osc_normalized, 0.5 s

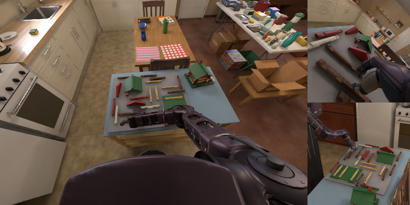R 410 111 885, 0 0 -100, 100 5 0, 21, tips 12 23 105, 20 56 105, 5 56 105, -8 33 56, -18 33 51. Base. Head -2 60. Camera 118 -4 1587, 50 -2 -86, -4 -100 0

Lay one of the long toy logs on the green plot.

[-0.005, 0.001, -0.041, -0.005, 0.001, -0.002, 0.48, 0.000, 0.000, 0.000, 0.000, 0.000, 0.000, 0.000, 0.000, 0.000, 0.000, 0.000, 0.000, 0.000, 0.000, 0.000, 0.000, 0.000, 0.000, 0.000, 0.000]
